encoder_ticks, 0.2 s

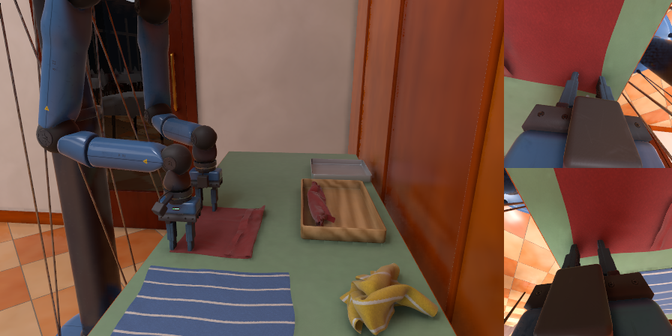R joints 6 -24 112 0 -88 -96, 281 -237 13, 0 -1 -100, 100 0 0, 36. L joints -45 -10 101 0 -91 -46, 285 12 13, 0 0 -100, -100 1 0, 36. Torso joints 729. Base. Camera 568 -1043 468, -12 95 -29, 99 13 -1
2113,1775,3318,2044,1050,961,36,1539,1930,3199,2049,1016,1529,36,729,0,0,2048

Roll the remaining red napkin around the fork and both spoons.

2118,1779,3313,2049,1049,956,26,1540,1931,3195,2049,1020,1528,26,728,0,0,2048
